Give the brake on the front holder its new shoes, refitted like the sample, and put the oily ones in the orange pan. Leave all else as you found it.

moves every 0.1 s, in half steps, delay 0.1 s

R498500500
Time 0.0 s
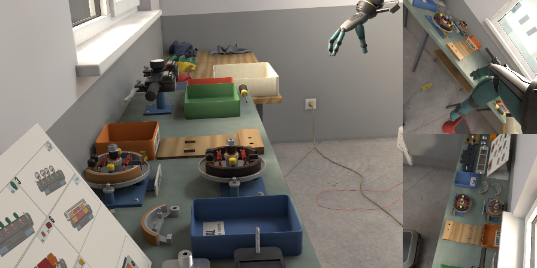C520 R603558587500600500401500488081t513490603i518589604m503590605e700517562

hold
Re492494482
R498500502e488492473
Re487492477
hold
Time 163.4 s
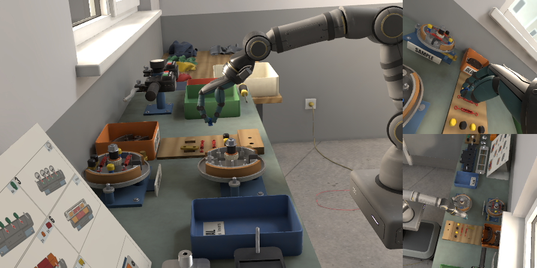C520 R498584524491599487404495528005t513530604i520547606m505547605e605533526

R527466377
R527472375
R528480373498500498500
R527494377
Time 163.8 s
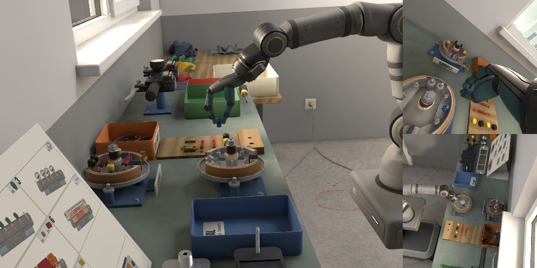C520 R503579502491599487404495528005t513530604i520547606m505547605e609531520

R524512380
R520530400498500500500
R516546428
R509548459
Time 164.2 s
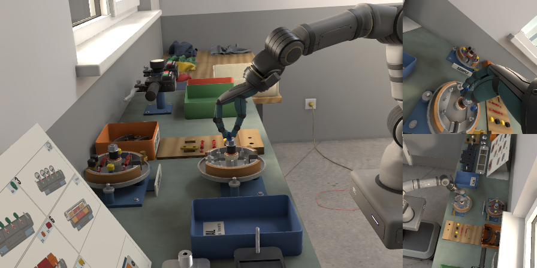C520 R507581482492599486404496528005t513530604i520547606m505547605e608531518

R504540482
R501526494
hold
R500504502
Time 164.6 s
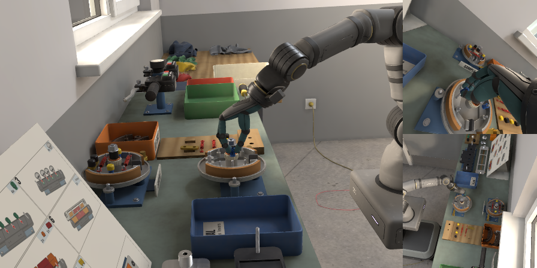C520 R508588478492599486404496528005t513530604i520547606m505547605e606532517

hold
hold
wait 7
R499500504t500507498i499495498
hold
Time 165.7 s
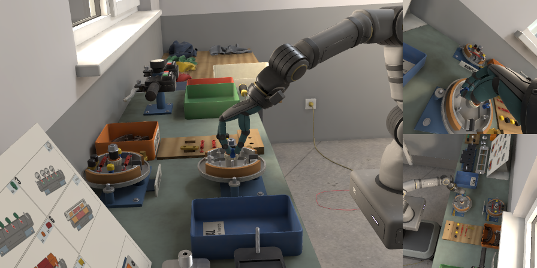C520 R508588478492599486404496528005t513530604i520547606m505547605e606532517

hold
hold
hold
R498502502
R498504502502500500500
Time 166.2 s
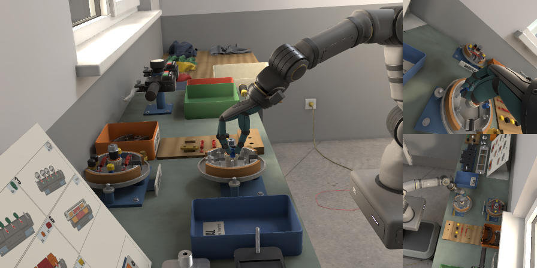C520 R508588478492599486404496528005t512530604i520547605m505547605e606532517

R498506502
R498508502504498501500
R498510502
R500510502
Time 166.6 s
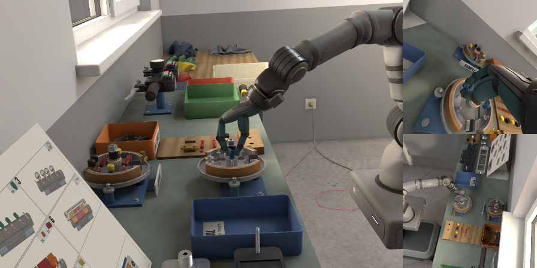C520 R508589479492599487404495528005t512530604i520547605m505547605e606532517

R500512500
R500512500
R500514500
R500512502
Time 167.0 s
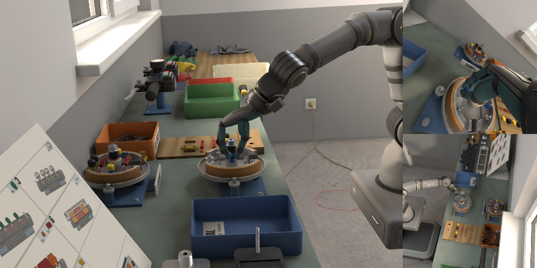C520 R508591478491599488404495527005t512530604i520547605m505547605e605532517

R500512502
R500512502
R500514502
R500514502
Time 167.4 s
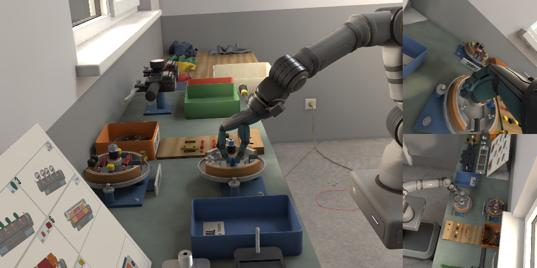C520 R508594478491599488404495527005t512530604i520546605m505547605e605532517

R500514502
R500512502
R500508502
hold
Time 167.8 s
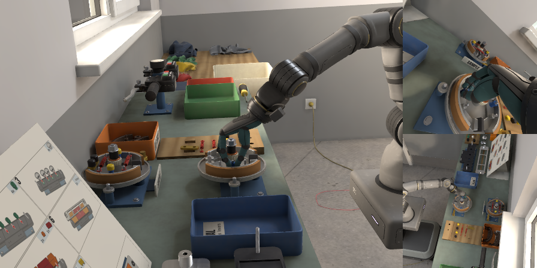C520 R508596478491599488404495527005t512530604i520547605m505547605e604532517

hold
hold
Rt501504499i499498499m500498499
Rt500499500i500499500m500499500
Ri500501500m500501500
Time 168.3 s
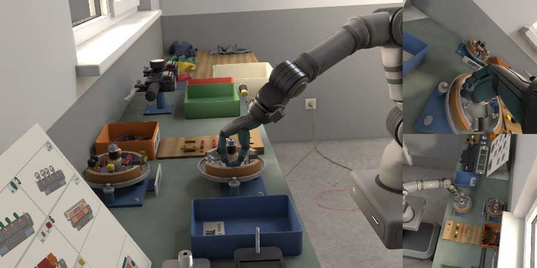C520 R508596478491599488404495527005t512530605i520547605m505547605e604533517

Rt500498500i500502500m500502500
Rt500498500i500503500m500503500
Rt500497500i500503500m500504500
Ri500504500m500504500
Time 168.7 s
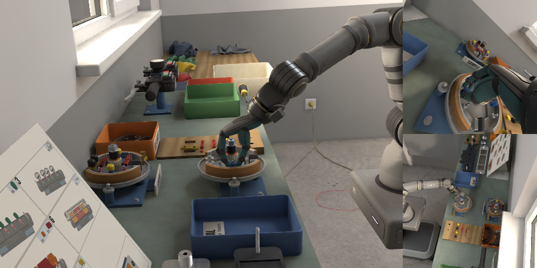C520 R508596478491599488404495527009t513527605i520549605m505549605e604533517

Rt500499500
hold
hold
R498492502
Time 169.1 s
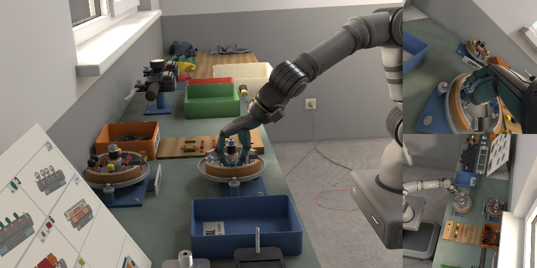C520 R508596478491599488404495527015t512525605i520553605m505553605e604533517

R498480502
R500472502
R500472502
R500480502
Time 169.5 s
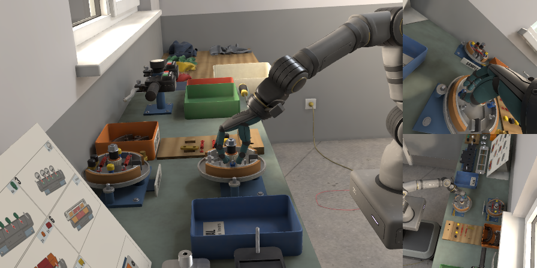C520 R508593478491599488404495527015t512525605i520553605m505553605e605532517

hold
R500496502
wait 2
Rt500499500i500502500
Rt500492501i499511502m500494495
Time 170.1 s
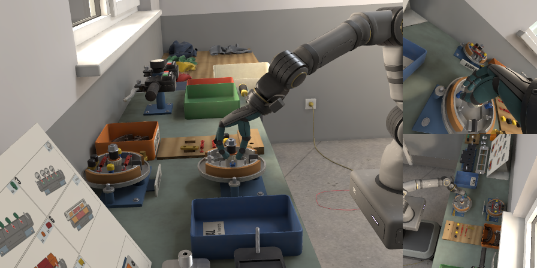C520 R508591478491599488404495527015t512525605i520553605m505553605e605532517

Rt500479502i497523502m499484480
Rt500470499i494530499m500483466
Rt501472497i495525496m500490465
Ri496515496m500499479
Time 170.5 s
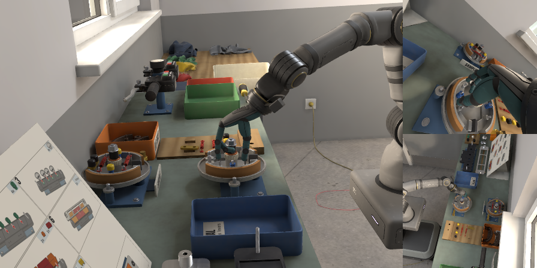C520 R508591478491599488404495527036t512508607i518574608m504538586e605532517

Rt500490498i497507498m501500492
Rm501501496
hold
hold
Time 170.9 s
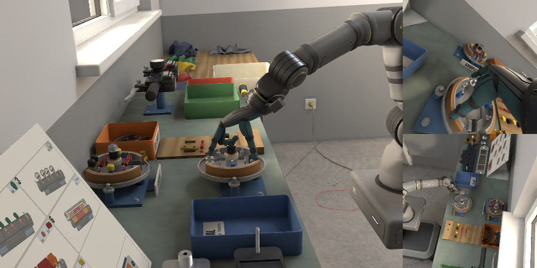C520 R508591479491599488404495527061t513489603i513590604m505536564e605532517

Rm500500499
R499488504500498500500t500505502i500495502
R500470510500494500500t500511502i500489502
R499456522504486499500t500511501i500489501
R499454541507474497500t500511500i500489500
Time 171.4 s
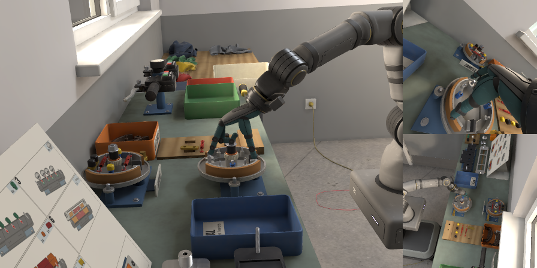C520 R508590479492599488404495526055t512493604i513585605m505537562e606532517

R496462554511464498500t500508500i500490500
R495474562511458498500i500488500
R493486562513456499500t500503498i500488500
R491496561513454499500t500507499i500489500
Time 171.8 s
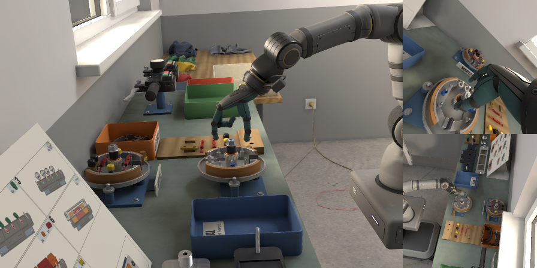C520 R507583487495600492400495508036t513505605i513570606m505536562e610531518

R489502561513454499500t500509500i500495500
R487506561512454501500t500511500i500495500
R485510560512454503500t500511500i500496500e483506529
R485512560514454503500t500501500
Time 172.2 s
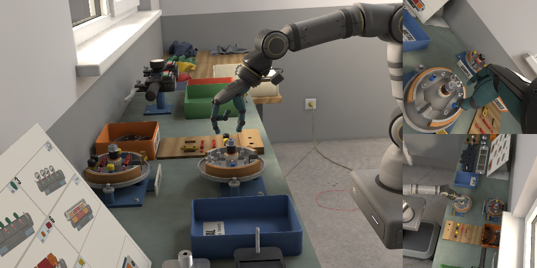C520 R506583498497600498402496480023t513513605i513561606m505536562e609531521

R483514560514454503500t501504499i501491498m500500498
R479516557513454505500t500503500i500499500m499500500
R477518556511454505500i500498499m499500500
R475520556511454506500t500506499i500496499m500500498
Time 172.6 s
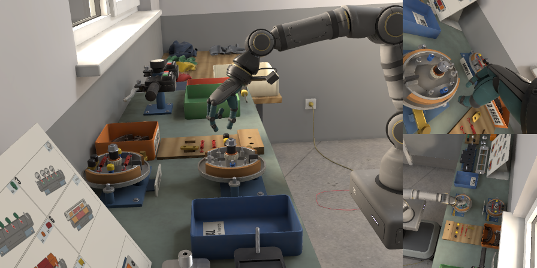C520 R503585508494600504411497454014t513519604i513554605m505536561e605533527

R473520556511454506500t500501500i500501500m500500501
R472522553510456508500i499503501
R470524551510456508500m500500502
R468526552510456508500
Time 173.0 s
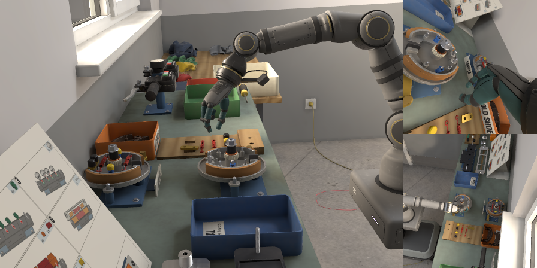C520 R498589517489599508428498431011t513522604i513555605m505536562e598537535

R465528550508454508500i500501500
R463530549508454510500
R461530549508454510500
R461532549508456512500
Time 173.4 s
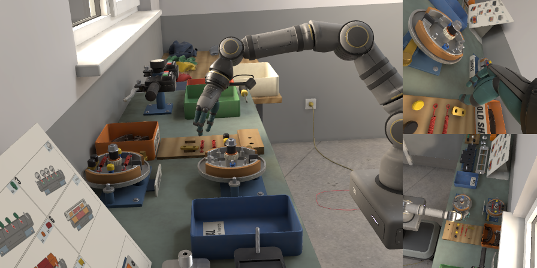C520 R492593526481598509449498414013t513521604i513557605m505536563e589545543

R462532545506460511500
R465532537504466509500
R472528527503474507500
R482522518503482505500
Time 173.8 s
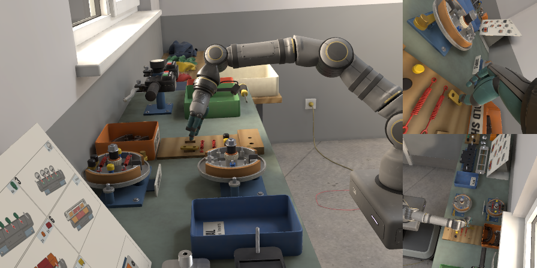C520 R485599534472596507473499404013t513521604i513557605m505536563e580556548

R489516512502490502500
hold
hold
hold
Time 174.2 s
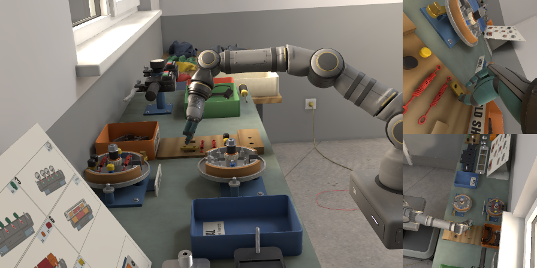C520 R482602536470595505481500402013t513521604i513557605m505536563e575562549

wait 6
R500498498
hold
hold
hold
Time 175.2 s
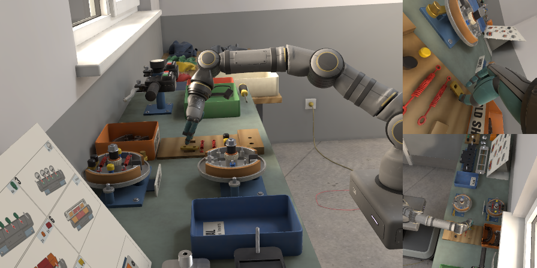C520 R482602536470595506481500402013t513521604i513557605m505536563e575562549

R502514500
R502528500
R502532498502498502500
R500526498
R500516498
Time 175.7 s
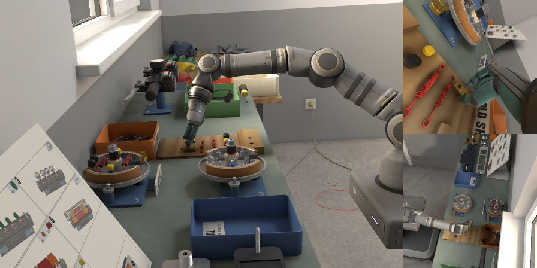C520 R482606536470595506481500402013t513521604i513557605m505536563e576562550

R500508500500500500500
hold
hold
hold
Rt500505500i500495500
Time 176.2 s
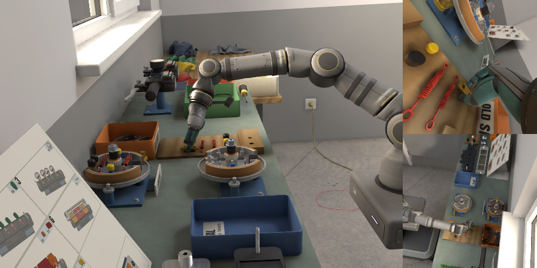C520 R482608536469595506481500402013t513521604i513557605m505536563e576562550

hold
Rt500505500i500495500
Rt500504500i500495500
Rt500502499i500497499
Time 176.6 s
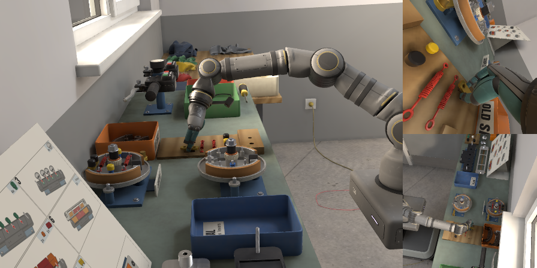C520 R482608536469595506481500402008t513525605i513553606m505536563e576562550

Rt500506498i501493498m500500498
Rt500508497i501492497m500500497
Rt500509498i501492498
R500494500t501509498m500500497
